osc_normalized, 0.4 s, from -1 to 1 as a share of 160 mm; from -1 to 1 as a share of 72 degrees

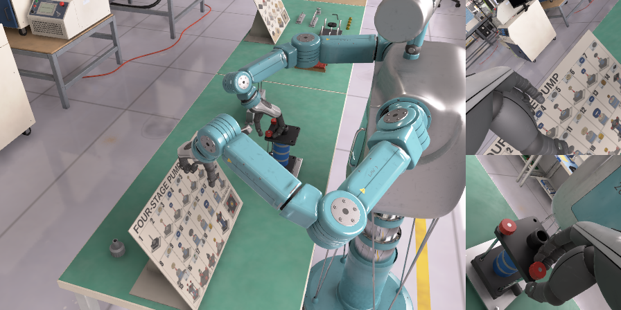R 424 -15 988, 0 0 -100, -94 -33 0, 29, tips 15 24 124, 24 68 125, 7 68 125. L 506 386 1108, -5 -13 -99, -94 34 0, 44, tips 15 -6 124, 15 -87 125, 6 -44 74. Base. Camera 191 1106 1783, 24 -75 -62, -95 -30 0

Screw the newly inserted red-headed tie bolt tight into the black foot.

[-0.013, -0.006, 0.003, 0.000, 0.000, 0.000, 0.53, 0.001, 0.019, 0.000, 0.003, 0.023, 0.001, 0.000, 0.010, 0.002, 0.000, 0.000, 0.000, 0.000, 0.000, 0.000, 0.08, 0.000, 0.000, 0.000, 0.000, 0.000, 0.000, 0.000, 0.000, 0.000, 0.000, 0.000, 0.000]
